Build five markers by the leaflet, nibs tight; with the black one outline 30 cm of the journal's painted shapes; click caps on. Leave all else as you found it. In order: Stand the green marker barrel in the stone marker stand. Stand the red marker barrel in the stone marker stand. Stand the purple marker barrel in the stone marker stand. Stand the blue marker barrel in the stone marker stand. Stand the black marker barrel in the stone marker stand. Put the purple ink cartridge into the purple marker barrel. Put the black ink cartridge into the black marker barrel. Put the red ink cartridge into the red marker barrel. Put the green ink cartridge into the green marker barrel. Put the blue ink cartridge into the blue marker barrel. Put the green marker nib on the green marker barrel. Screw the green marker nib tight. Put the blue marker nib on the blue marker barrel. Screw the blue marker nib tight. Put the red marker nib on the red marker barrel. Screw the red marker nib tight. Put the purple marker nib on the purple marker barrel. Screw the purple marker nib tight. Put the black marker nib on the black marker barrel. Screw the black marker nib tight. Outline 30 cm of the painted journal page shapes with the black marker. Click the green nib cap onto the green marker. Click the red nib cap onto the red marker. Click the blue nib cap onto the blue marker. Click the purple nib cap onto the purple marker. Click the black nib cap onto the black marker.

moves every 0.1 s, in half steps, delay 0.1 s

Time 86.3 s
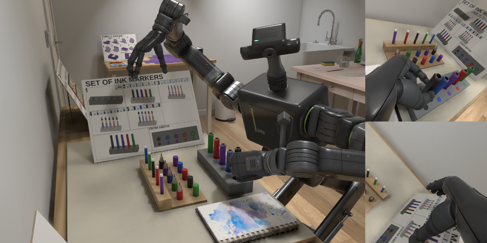C520 R471555516500600500419500441096t515488623i521606624m504606625r487607622l472604602e494542602 L538607454495552585600496508006t515468624i516440626m507455562r490457556l478458551e642590406

L502506501
L502506501
L502506501
L502498501t500486496i502514495
Lt500485495i502515494
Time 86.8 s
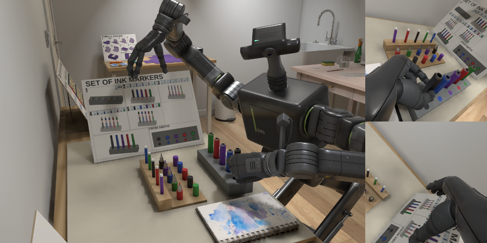C520 R472555516500600500419500441096t515488623i521606624m504606625r487607622l472604602e494542602 L538608454495552585600496508006t516468624i516440626m507455562r490457556l478458551e642591406

Li502515495
hold
L501498503
hold
Lt500488496i502512496
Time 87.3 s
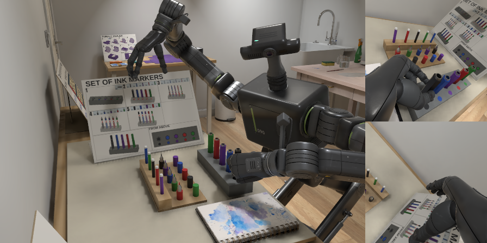C520 R471556516500600500419500441096t515488623i521606624m504606625r487607622l472604602e494542602 L538608454495552585600496508006t516468624i516440625m507455562r490457556l478458551e642591406

L502492501t500490497i502510497
L502486501498502499500
L500486500496504500500
L500492500496504500500
hold
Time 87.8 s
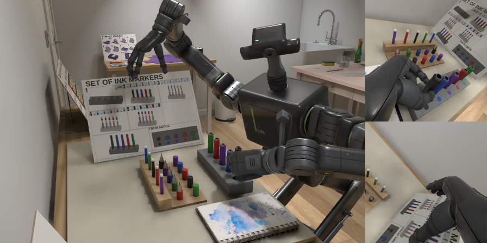C520 R471555516500600500419500441096t515488623i521606624m504606625r487607622l472604602e494542602 L538607454497553584600495506006t515468624i516440625m507455562r490457556l478458551e641590406

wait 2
L501498503
L501500503
L501504503499498497500
L502506501
L502504501500500500500
L501504503
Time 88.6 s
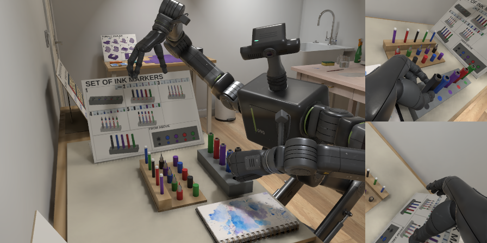C520 R471555516500600500419500441096t515488623i521606624m504606625r487607622l472604602e494542602 L538608454498554584600494507006t515468624i516440625m507455562r490457556l478458551e641590405

L501504503
L501506503
L502508501t501489497i501511497
L502498501t501486496i502514496
Lt500485495i502515495
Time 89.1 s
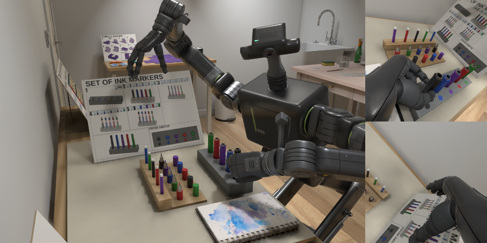C520 R471555516500600500419500441096t515488623i521606624m504606625r487607622l472604602e494542602 L538609454497554584600495506006t517468624i516440626m507455562r490457556l478458551e641590405

hold
hold
hold
hold
Lt500489497i501512496
L504498502500494500500t500490497i501510496
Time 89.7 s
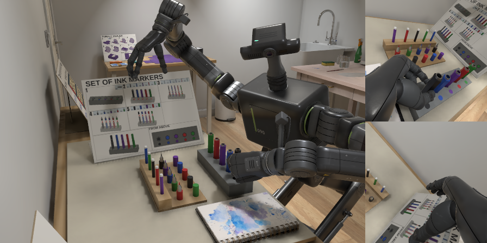C520 R471555516500600500419500441096t515488623i521606624m504606625r487607622l472604602e494542602 L538608454498554584600495506005t516468624i516440626m507455562r490457556l478458551e641590405

L504500502500488500500
L505500503500484500500t500489497i502511496
L505498503498482499500t500486496i502514496
L505498503498482499500t500484495i503516495
L504500502500482500500t500481493i503518493
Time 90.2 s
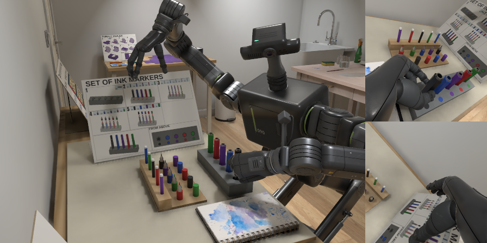C520 R472555516500600500419500441096t515488623i521606624m504606625r487607622l472604602e494542602 L538608454489554583599495516006t516468624i516440625m507455562r490457556l478458551e645590407

L504500502500482500500t501480493i504521492
L505498503500484500500t501477491i503523490
L504498502500496500500
L499498502500508500500t502483494i497517493
L496498500500516500500t509492498i488508497
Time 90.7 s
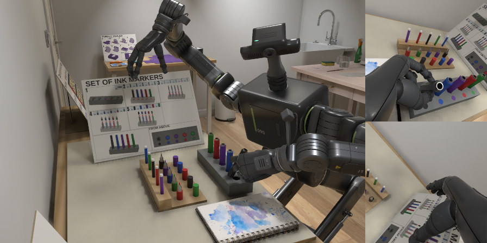C520 R472555516500600500419500441096t515488623i521606624m504606625r487607622l472604602e494542602 L539609454479554582596494528001t511465623i530445625m507455562r490457556l478458551e649590408

L497498501500516500500t508494499i489506497
L499500502500518500500t507490498i498512496
L499502502500518500500t501485496i501515495
L497500501500518500500t500482494i502517493
L498500499500516500500t500479493i502519493
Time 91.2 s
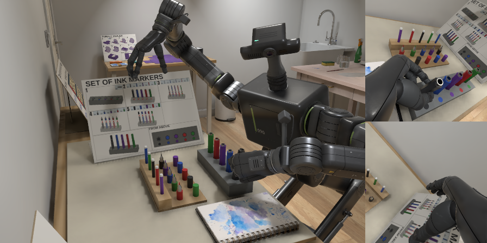C520 R471555516500600500419500441096t515488623i521606624m504606625r487607622l472604602e494542602 L538608454491554584599495514006t512469624i518442625m507455562r490457556l478458551e644591406

L497500501500518500500t500477491i502520491
L497500501498518499500t500475490i502522490
L497500501498518499500t499475490i501521490
L497500501500516500500i503522490
L497500501500516500500t499476491
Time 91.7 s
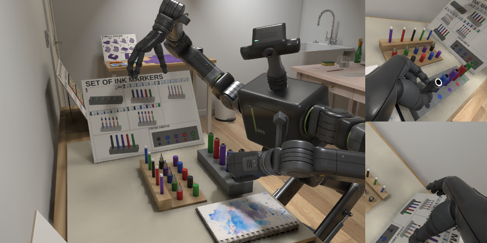C520 R472555516500600500419500441096t515488623i521606624m504606625r487607622l472604602e494542602 L538608454504554584600494499004t509468623i518443625m507455562r490457556l478458551e638591405

L497498501499518502500t503481494i499517493
L496502503499518502500i503520491
L496502503500516500500t508478493i504521490
L499498502500506500500i504519491
L503498504500492500500t509480494i503517492
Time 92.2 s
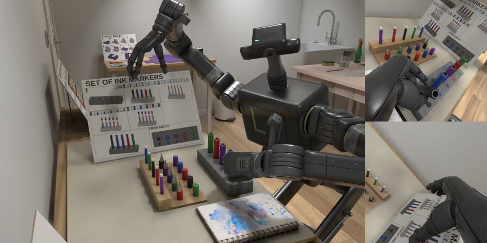C520 R471556516500600500419500441096t515488623i521606624m504606625r487607622l472604602e494542602 L537608454516554583599495485002t499468622i517447624m507455562r490457556l478458551e631592403

L505496503500484500500t513486498i502510496
L506498501500482500500t515493501i500503499
L504500500500484500500t518492501i498504499
L504502502500484500500t515491500
L505502503500484500500t510488498
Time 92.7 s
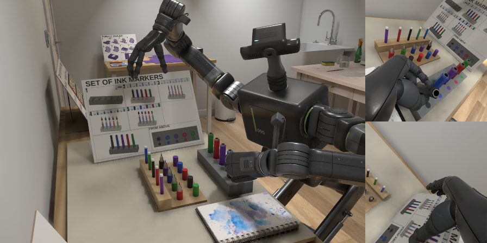C520 R472555516500600500419500441096t515488623i521606624m504606625r487607622l472604602e494542602 L538608454507554584600495496005t504469623i517445625m507455562r490457556l478458551e636592404

L506502501498484499500t506487497i501509497
L504502500498488499500t505486497
Li501510496
Lt506486497
Lt506485496i501510496
